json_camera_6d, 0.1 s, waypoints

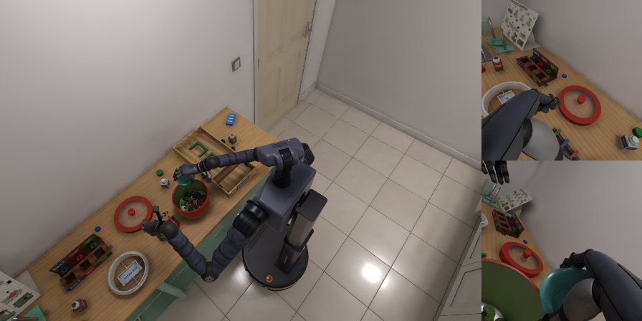R -338 113 1495, -47 54 70, -87 -17 -46, 86, tips 22 -6 125, 22 95 125, 0 95 129, -19 89 124, -43 72 111. L -433 288 1284, -10 -19 98, 92 -39 2, 96, tips 15 12 123, 21 -106 124, 4 -106 125, -13 -107 122, -28 -104 102. Base. Camera 1501, -5 -55 -84
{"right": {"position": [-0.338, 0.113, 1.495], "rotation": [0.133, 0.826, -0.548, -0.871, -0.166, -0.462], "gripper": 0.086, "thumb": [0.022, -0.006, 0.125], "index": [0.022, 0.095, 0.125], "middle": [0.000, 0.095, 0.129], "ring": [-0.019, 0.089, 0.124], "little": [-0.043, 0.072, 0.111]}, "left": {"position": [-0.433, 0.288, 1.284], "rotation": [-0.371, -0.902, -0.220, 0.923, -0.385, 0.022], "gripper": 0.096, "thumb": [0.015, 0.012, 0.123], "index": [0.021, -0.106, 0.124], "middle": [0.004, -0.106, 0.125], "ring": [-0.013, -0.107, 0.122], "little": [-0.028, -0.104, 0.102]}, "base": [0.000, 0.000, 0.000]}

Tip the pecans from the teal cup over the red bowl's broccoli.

{"right": {"position": [-0.301, 0.070, 1.525], "rotation": [-0.017, 0.774, -0.633, -0.873, -0.320, -0.368], "gripper": 0.070, "thumb": [0.014, 0.030, 0.126], "index": [0.021, 0.085, 0.126], "middle": [0.002, 0.083, 0.129], "ring": [-0.016, 0.075, 0.123], "little": [-0.035, 0.063, 0.111]}, "left": {"position": [-0.432, 0.288, 1.283], "rotation": [-0.371, -0.902, -0.220, 0.923, -0.385, 0.023], "gripper": 0.096, "thumb": [0.015, 0.012, 0.123], "index": [0.021, -0.106, 0.124], "middle": [0.004, -0.106, 0.125], "ring": [-0.013, -0.107, 0.122], "little": [-0.028, -0.104, 0.102]}, "base": [0.000, 0.000, 0.000]}
